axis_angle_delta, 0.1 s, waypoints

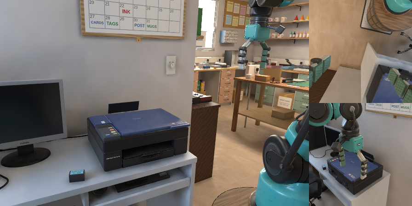R 502 -208 394, 0 0 -100, 0 100 0, 116. Camera -56 562 477, 83 -49 -26, -50 -86 2

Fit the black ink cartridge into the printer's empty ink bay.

stay
